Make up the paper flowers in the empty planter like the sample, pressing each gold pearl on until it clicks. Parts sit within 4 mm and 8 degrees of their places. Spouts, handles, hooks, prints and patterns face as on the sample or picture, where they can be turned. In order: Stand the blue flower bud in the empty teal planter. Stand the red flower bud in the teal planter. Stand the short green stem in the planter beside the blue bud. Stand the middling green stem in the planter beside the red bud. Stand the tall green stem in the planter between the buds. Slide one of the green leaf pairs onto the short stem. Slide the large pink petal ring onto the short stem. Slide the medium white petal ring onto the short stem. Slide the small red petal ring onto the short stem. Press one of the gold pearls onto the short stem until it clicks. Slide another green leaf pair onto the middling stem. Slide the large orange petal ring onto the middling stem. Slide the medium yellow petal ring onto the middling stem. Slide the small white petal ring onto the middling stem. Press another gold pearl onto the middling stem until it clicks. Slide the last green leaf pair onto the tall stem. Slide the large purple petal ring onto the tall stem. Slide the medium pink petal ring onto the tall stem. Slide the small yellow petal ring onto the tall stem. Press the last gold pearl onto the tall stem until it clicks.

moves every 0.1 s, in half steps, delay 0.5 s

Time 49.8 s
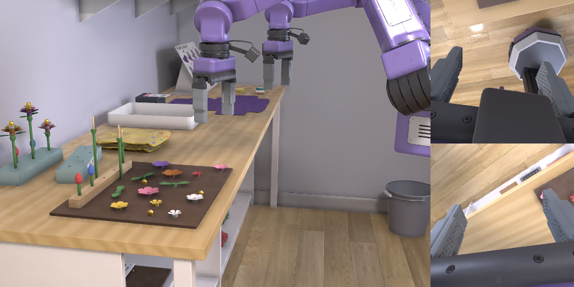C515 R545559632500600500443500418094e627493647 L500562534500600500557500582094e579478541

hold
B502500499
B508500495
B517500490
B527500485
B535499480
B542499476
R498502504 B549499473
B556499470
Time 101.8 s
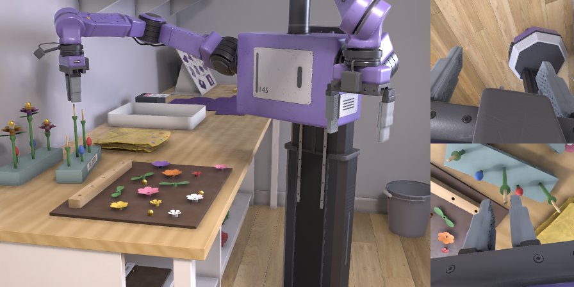C515 R398568630500600500446500584021e446520698 L567562493500600500425500567094e570478572

R598564450500516498500
R600564450500516498500e488512475
R600564450500516500500
R600564450498516500500
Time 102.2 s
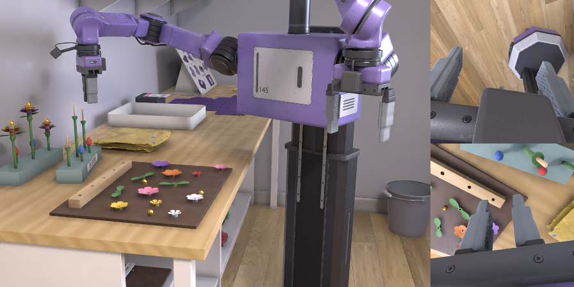C515 R413570622499600500453500588030e446520699 L567562493500600500425500567094e570478572

R598564450498516498500
R598564452498516498500
R598564452500516498500
R600564450500516500500
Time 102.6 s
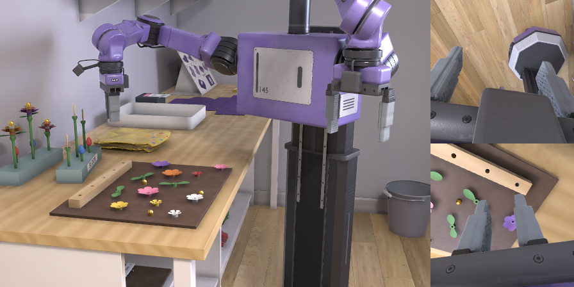C515 R430581613500600501462499593030e445522696 L567562493500600500425500567094e570478572

R600564450498516498500
R600566450498516498500
R596564450498514498500
R590560453498514500500
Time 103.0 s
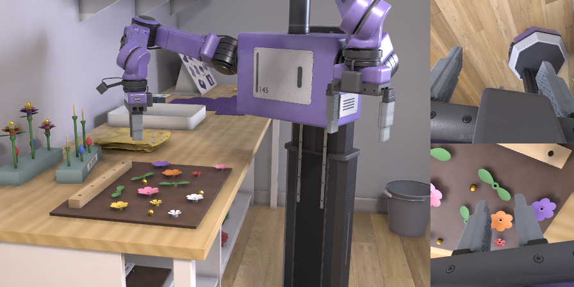C515 R447593604499600500472499596030e442522688 L567562493500600500425500567094e570478572

R573548463498512500500
R554534473
R531518485500504498500
R513508493
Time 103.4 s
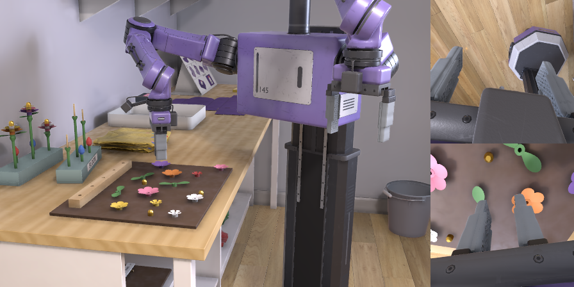C515 R465604595500600501482499598030e440523673 L567562493500600500425500567094e570478572

hold
hold
hold
R498516500
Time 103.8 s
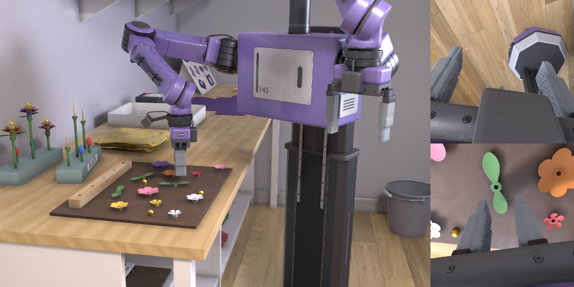C515 R477612589499600500488500599030e441526659 L567562493500600500425500567094e570478572

R498530500498498500500
R498538500
R500534500500496500500
R500520500500498500500
hold
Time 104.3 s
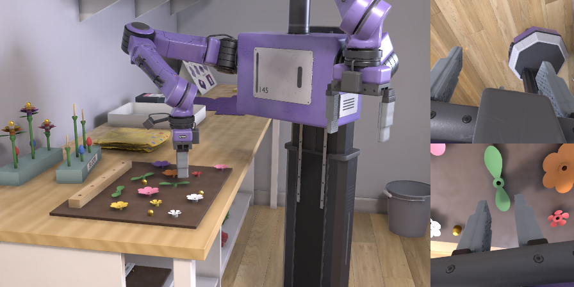C515 R478613589500600500488500599030e441527657 L567562493500600500425500567094e570478572

hold
R500500500
R500500500500500500486
hold
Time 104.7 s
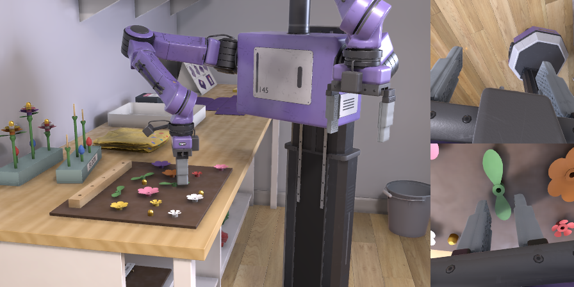C515 R478618589500600500487500599030e441529656 L567562493500600500425500567094e570478572

hold
hold
hold
hold
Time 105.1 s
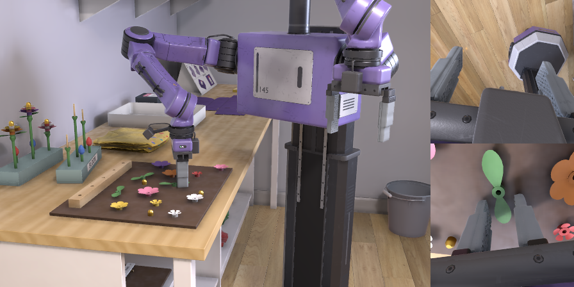C515 R478619589500600500487500599030e441530656 L567562493500600500425500567094e570478572

R498482500
R494462501500502500500
R474440503500512500500
R451430509500524500500
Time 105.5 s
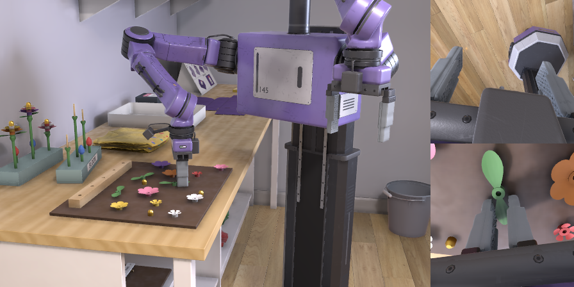C515 R478619589500600500487500599017e441530656 L567562493500600500425500567094e570478572

R425434511500534500500
R411446515500540500500
R403458514502544500500
R401460514502544500500
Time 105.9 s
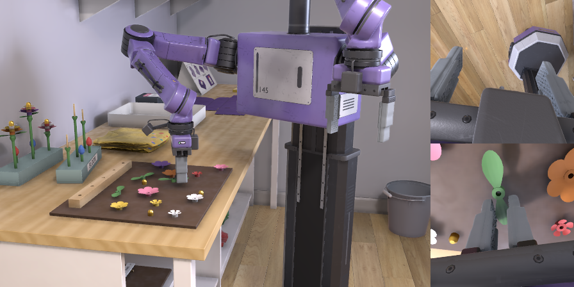C515 R477615589500600500487500599017e441529657 L567562493500600500425500567094e570478572

R401460514500544500500
R401460514500544502500
R401460516500544502500
R401460516500544502500
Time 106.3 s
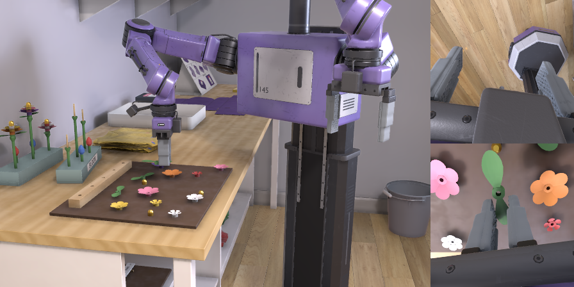C515 R464604591500600499508501600017e440525666 L567562493500600500425500567094e570478572

R401460514500544500500
R401460514500546500500
R401460514502546500500
R401460514502544502500
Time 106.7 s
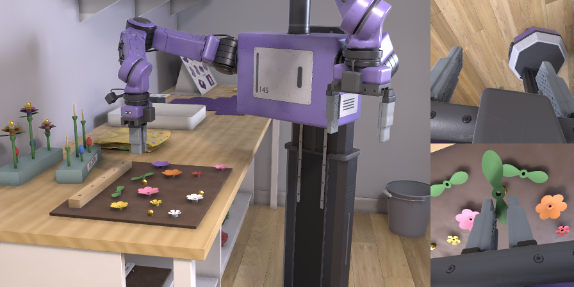C515 R446597593500600500535500594017e440524675 L567562493500600500425500567094e570478572

R403466514500544502500
R403476514500544502500
R401490516500544500500
R403502514500542500500
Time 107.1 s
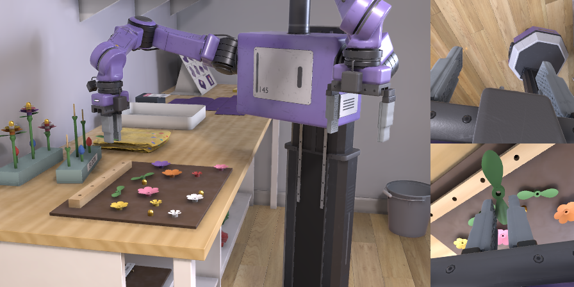C515 R428590596500600499560500580017e441522678 L567562493500600500425500567094e570478572

R419510512500536500500
R438510508500528502500
R464506506500516502500
hold
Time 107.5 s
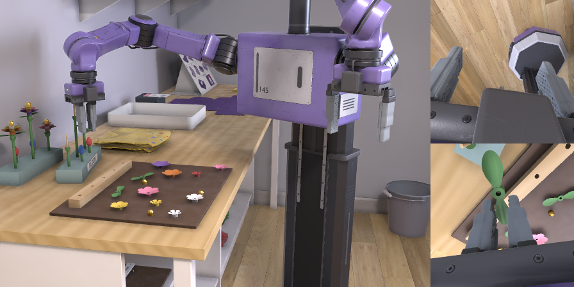C515 R411584599500600500580500561017e441521677 L567562493500600500425500567094e570478572

hold
hold
R511508505
R519514510
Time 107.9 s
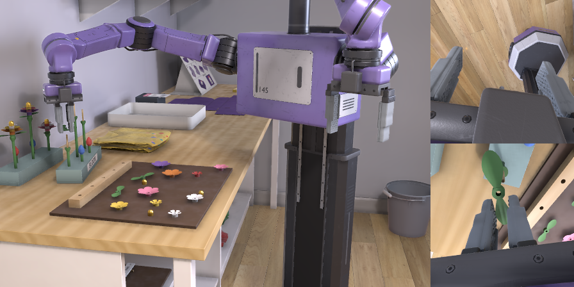C515 R397585601501600500591500542017e440523673 L567562493500600500425500567094e570478572

R517518510
R511514505
R504516500
R502516496
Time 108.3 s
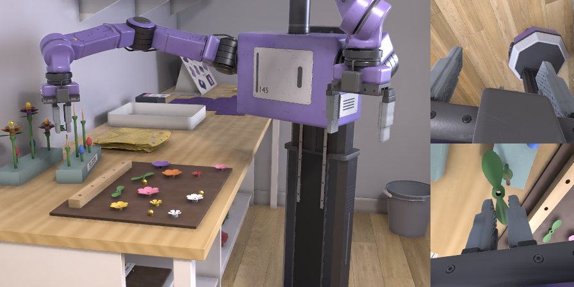C515 R396586601500600500591500541017e440523672 L567562493500600500425500567094e570478572

hold
R500504498
hold
hold
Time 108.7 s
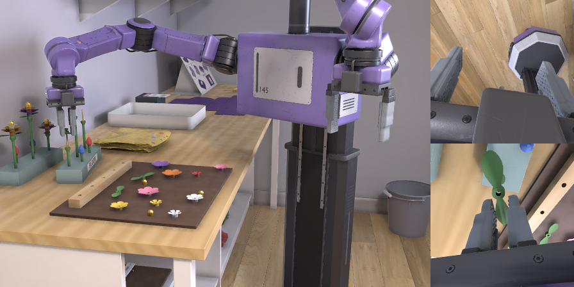C515 R398588603500600500591500541017e440524675 L567562493500600500425500567094e570478572

R500512500
R500524502
R500534502
R500534502
R500528500
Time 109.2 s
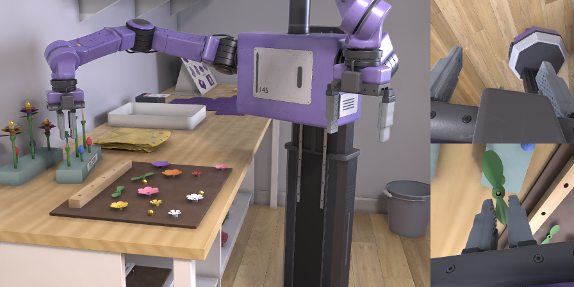C515 R398590602500600500591500541017e440525674 L567562493500600500425500567094e570478572

R500522502
R500512500
R500504500500500500511
R500500500
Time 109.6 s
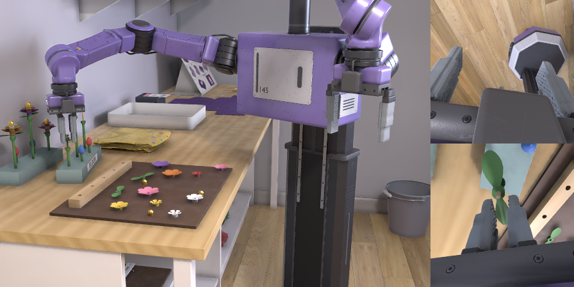C515 R398594602500600500591500541017e440526674 L567562493500600500425500567094e570478572

hold
hold
hold
hold
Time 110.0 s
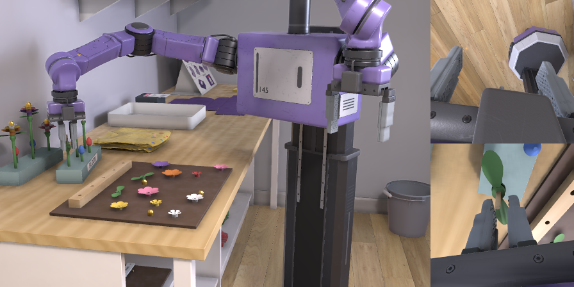C515 R398598602500600500591500541017e439528674 L567562493500600500425500567094e570478572

hold
hold
hold
hold
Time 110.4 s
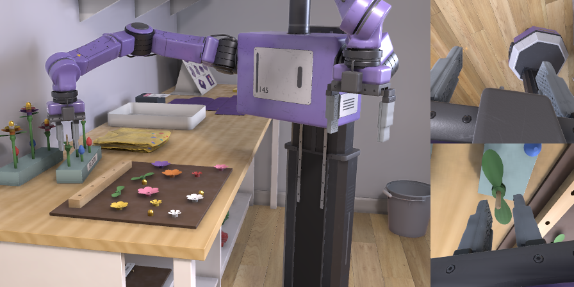C515 R398598602500600500591500541028e439528674 L567562493500600500425500567094e570478572

hold
hold
hold
hold
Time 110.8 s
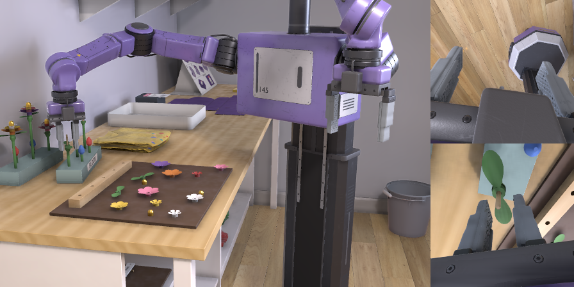C515 R398598602500600500591500541028e439528674 L567562493500600500425500567094e570478572

hold
R500484500
R500466500
R502438500
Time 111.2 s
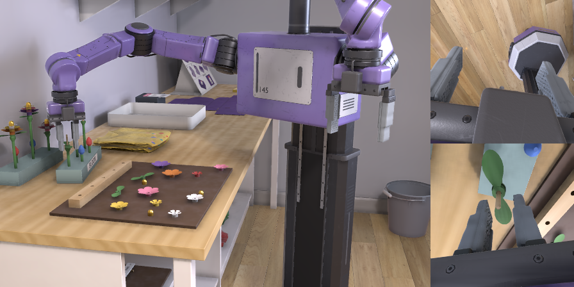C515 R398598602500600500591500541028e439528674 L567562493500600500425500567094e570478572

R508424497500498500500
R523436488500492500500
R540464478500484500500
R563502466500474500500
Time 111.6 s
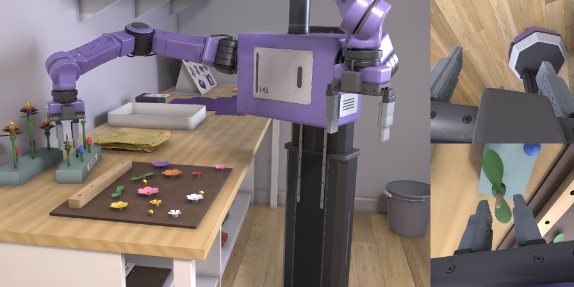C515 R398597602500600500591500541028e439527674 L567562493500600500425500567094e570478572

R580528456500468500538
R591544449500464500500
R597548446500464500500e495518472
R597550446500462500500e497518468
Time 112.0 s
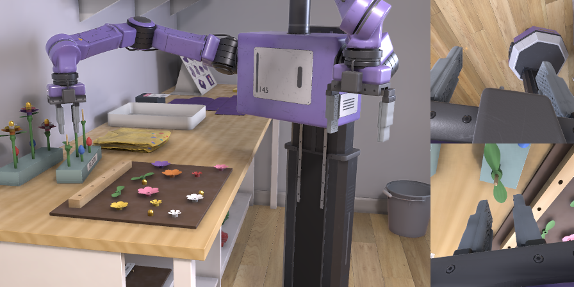C515 R401585601500600500590500544028e440523675 L567562493500600500425500567094e570478572

R597550448500462500500
R597550448500462500500
R597550448500462498500
R597550448500462498500
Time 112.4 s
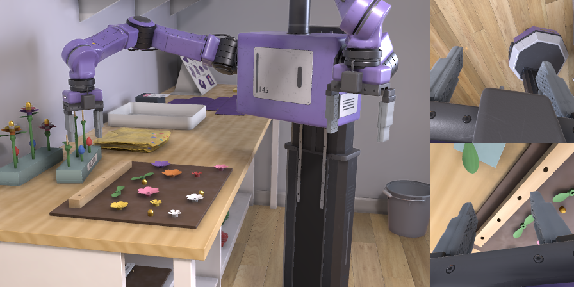C515 R414590593500600500580500560066e440523673 L567562493500600500425500567094e570478572

R595550448500462498500
R593548449500464500500
R588544451498466500500
R571536461498472500500
